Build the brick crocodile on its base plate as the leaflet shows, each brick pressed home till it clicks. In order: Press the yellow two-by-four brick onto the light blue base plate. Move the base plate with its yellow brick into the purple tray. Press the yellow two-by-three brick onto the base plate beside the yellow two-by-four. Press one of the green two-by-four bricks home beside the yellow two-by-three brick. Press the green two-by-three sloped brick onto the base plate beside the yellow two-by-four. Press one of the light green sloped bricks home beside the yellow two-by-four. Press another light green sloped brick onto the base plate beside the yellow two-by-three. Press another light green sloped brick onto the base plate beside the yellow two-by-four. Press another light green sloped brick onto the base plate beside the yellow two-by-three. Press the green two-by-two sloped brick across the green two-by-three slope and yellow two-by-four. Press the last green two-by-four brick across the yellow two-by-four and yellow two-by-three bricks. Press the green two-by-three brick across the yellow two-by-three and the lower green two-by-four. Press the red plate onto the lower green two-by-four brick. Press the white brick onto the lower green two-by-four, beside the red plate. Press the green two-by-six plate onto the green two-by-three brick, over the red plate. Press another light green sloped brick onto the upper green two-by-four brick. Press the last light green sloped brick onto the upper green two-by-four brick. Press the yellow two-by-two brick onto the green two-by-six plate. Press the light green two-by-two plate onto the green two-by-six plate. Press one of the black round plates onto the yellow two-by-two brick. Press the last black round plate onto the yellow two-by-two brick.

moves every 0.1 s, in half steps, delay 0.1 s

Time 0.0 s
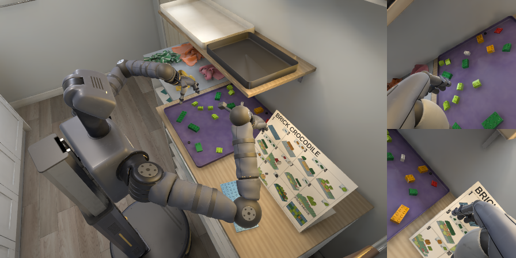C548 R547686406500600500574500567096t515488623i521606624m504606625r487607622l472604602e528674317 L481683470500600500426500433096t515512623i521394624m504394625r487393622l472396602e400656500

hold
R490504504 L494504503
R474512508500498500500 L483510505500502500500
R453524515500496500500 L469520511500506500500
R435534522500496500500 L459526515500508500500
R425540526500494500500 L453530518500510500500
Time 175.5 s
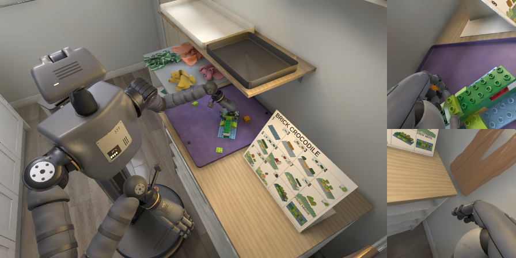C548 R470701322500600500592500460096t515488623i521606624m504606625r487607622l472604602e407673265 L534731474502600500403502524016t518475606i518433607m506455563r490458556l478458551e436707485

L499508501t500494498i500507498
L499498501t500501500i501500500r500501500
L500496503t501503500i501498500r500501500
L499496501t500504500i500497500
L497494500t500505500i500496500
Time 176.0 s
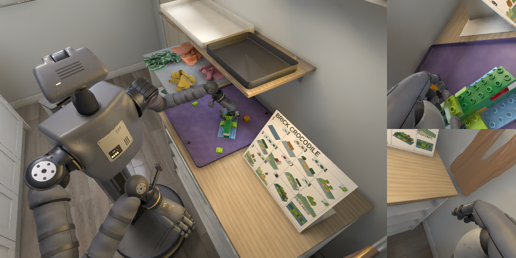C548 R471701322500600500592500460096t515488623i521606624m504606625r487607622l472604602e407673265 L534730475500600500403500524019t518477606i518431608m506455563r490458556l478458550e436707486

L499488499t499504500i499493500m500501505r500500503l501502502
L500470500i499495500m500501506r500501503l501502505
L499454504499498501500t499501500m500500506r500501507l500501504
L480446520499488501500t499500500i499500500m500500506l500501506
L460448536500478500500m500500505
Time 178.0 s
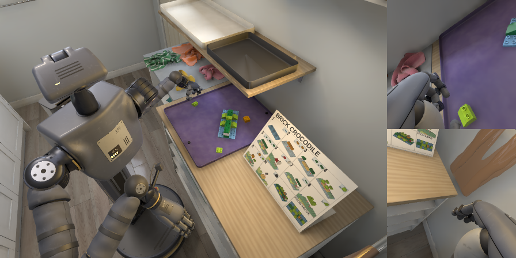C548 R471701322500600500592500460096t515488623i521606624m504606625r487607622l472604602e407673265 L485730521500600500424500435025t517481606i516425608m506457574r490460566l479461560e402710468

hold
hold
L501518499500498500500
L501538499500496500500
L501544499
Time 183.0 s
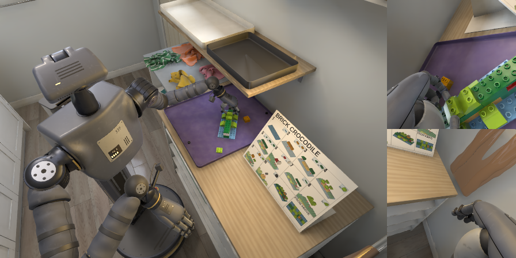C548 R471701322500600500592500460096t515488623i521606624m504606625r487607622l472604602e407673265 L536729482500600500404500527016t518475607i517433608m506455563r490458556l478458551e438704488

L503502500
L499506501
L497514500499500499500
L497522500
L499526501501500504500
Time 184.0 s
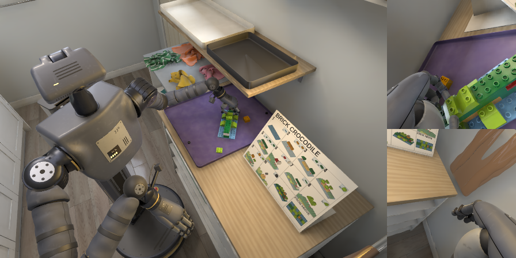C548 R470701322500600500592500460096t515488623i521606624m504606625r487607622l472604602e407673265 L536730482501600501404501526016t517475606i517432608m506455563r490458556l478458551e438705488

hold
L499512501t501488496i502513495
L499502501t500499500i500501500
L499500501t500502500i500499500
L499500501t500503500i500497500
L499496501t499505500i499496500
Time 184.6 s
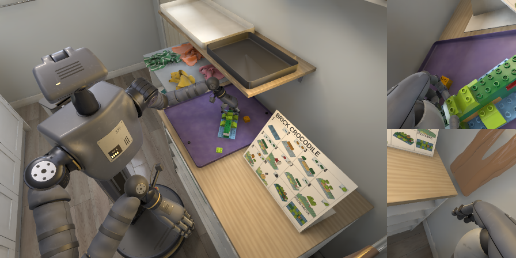C548 R471701322500600500592500460096t515488623i521606624m504606625r487607622l472604602e407673265 L536730482500600500404500526017t517476606i517431608m506455563r490458556l478458551e438705488

L500488500t499506500i499493500m500501503r500501502l500501501
L500468500t499503500i499495500m500501506r501503503l501503503
L504452499r500502506l500501504
L531446497m500500506r500501504l501501503
L559450495500502500500m500500506r500500503l500499504
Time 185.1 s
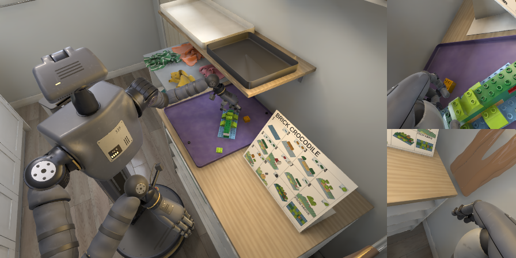C548 R471701322500600500592500460096t515488623i521606624m504606625r487607622l472604602e407673265 L537723482500600500404500526025t516481606i516425608m506456568r490460560l478460554e443702491

L578470494500514500500r500500502l501501504
L581494494500528500500r500500502l501501504
L567510496500546500500m500500501r500500502
L548518498500562500500r500500502
L537526498500568497500r500500502
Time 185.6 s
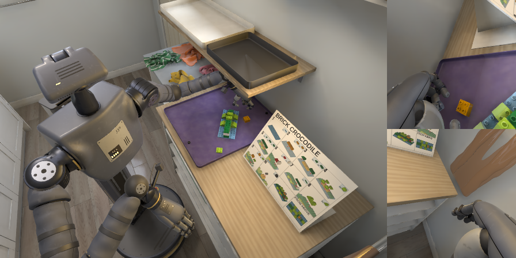C548 R471701322500600500592500460096t515488623i521606624m504606625r487607622l472604602e407673265 L556719481499600500414499551025t516481606i516425608m506456574r490460564l479461559e463691494

L528536497499570499500
L520544497499570499500
L514542500499568499500
L506534500500554497500
L501522501501538499500
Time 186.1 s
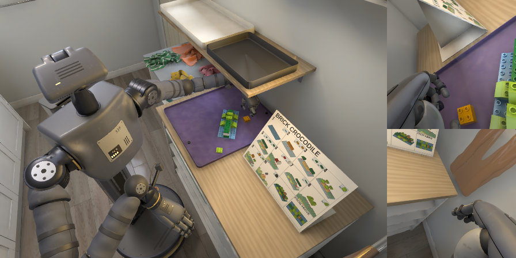C548 R471701322500600500592500460096t515488623i521606624m504606625r487607622l472604602e407673265 L562729480500600500460500592025t516481606i516425608m506456574r490460566l479461559e480683490

L499514501500520500500
L500504500500506500500
hold
hold
L499518501
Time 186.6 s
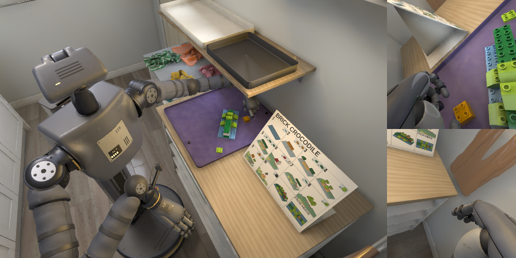C548 R471701322500600500592500460096t515488623i521606624m504606625r487607622l472604602e407673265 L562731480500600500472500596025t516481606i516425608m506456574r490460566l479461559e482682489

L499536501
L500542500
L500538500t501496500i501505500
L500526500
L500514500i501505500
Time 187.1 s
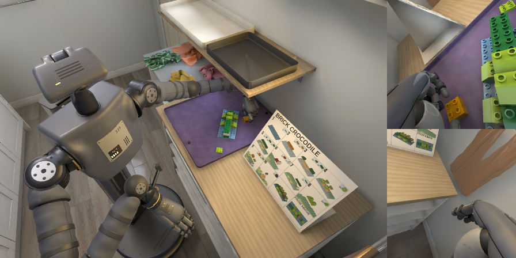C548 R471701322500600500592500460096t515488623i521606624m504606625r487607622l472604602e407673265 L562739480500600500472500596024t516480606i516426608m506456574r490460566l479461559e483685487

Lt500498500i500505500
Li501505500
Lt500497500i500505500
Lt500498499i501504498
Lt501489496i502511494m500500498r500499498l500499498
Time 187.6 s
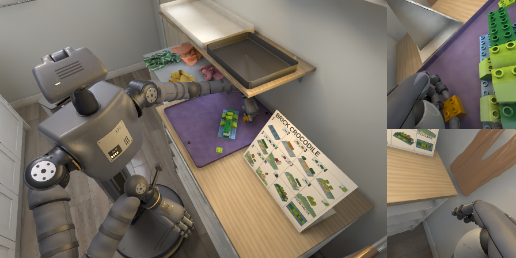C548 R471701322500600500592500460096t515488623i521606624m504606625r487607622l472604602e407673265 L562741480500600500472500596017t517476607i517433608m506456574r490460566l479461559e483685486

Lt502481492i504518489m500500497r500500497l501500497
L500496500t502479491i504520488m500500497
L499478499t502477490i503522488m500500497r500500497l501500497
L499454499500496500500m500500497r500500497
L492430497500476500500m500500497l500500498
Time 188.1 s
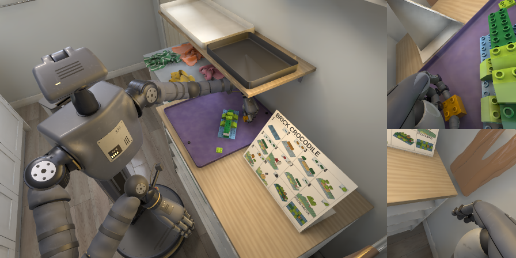C548 R471701322500600500592500460096t515488623i521606624m504606625r487607622l472604602e407673265 L562738480500600500472500596015t517475607i520433608m506456570r490460562l479461556e482684488

L482418490500456500500i501522487m500500497r500500497l500500498
L461430477500444500500e413528535
L442450467500438500500m500500497r500499497l500499498e401548519
L428472461500436500500
L423488455500434500500t503478489m500500497l500499498
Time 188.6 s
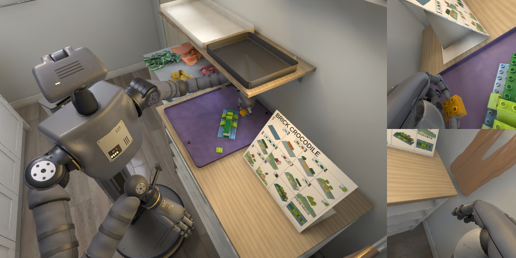C548 R471701322500600500592500460096t515488623i521606624m504606625r487607622l472604602e407673265 L552721475500600501433499574015t517475607i520433609m506456566r490460558l479460553e459692495

L418500454499434501500
L420504453497436500500m500499498r500499499l500499499
L438510463499448499500
L462516476500464500500
L482514487499480501500r499498499
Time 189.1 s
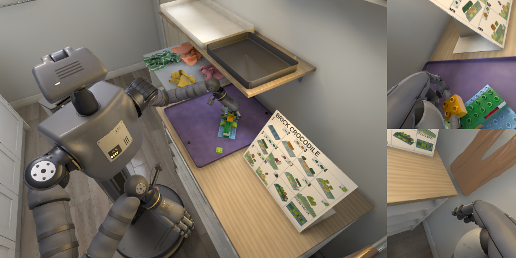C548 R471701322500600500592500460096t515488623i521606624m504606625r487607622l472604602e407673265 L533722464501600501404501528015t518475607i519433609m506455563r490459557l478459551e438704489

hold
hold
hold
L500504503
L500510506501502501500
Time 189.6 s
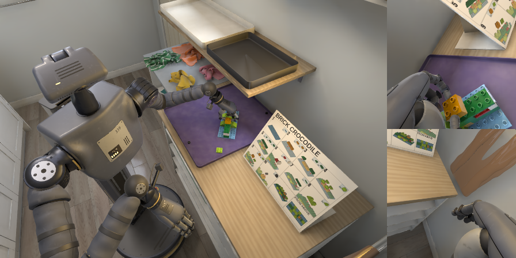C548 R471701322500600500592500460096t515488623i521606624m504606625r487607622l472604602e407673265 L532723463500600500403500523015t518475607i519433609m506455563r490457556l478459551e437705488

L501516504
L501518501500500500500
L500516500
L500510500
L499504499
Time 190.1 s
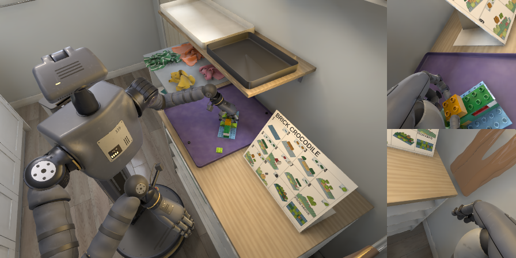C548 R471701322500600500592500460096t515488623i521606624m504606625r487607622l472604602e407673265 L532727464500600500403500523015t518475607i519433609m506455563r490457556l478459551e436705487

L499502496
L503502500
L504502504
L500502506
L494502503
